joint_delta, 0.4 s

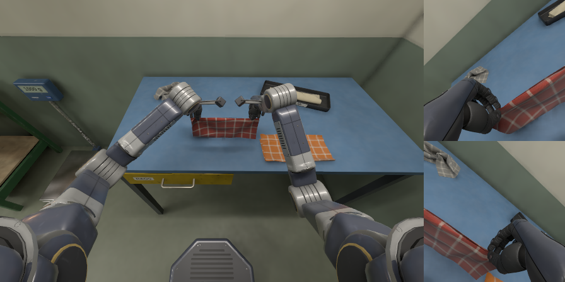R joints 18 43 -31 91 12 -86 17, 604 -171 990, 8 0 -100, 100 0 8, 0, tips 16 43 123, 21 56 125, 4 55 125, -13 51 122, -28 53 110. L joints 17 58 -61 86 21 -84 48, 602 59 989, 8 0 -100, -100 0 -8, 0, tips 16 -44 122, 21 -58 125, 4 -56 124, -13 -53 122, -27 -56 109. Torso joints 609. Base. Head 0 52. Camera 109 0 1463, 61 0 -79, 0 -100 0

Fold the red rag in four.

R538385476604446548491500t501511496i500492497m500496498r500500500l500500500 L551427435601411510547500t501492497i499508497m500501500r500500500l500500500 B500500500
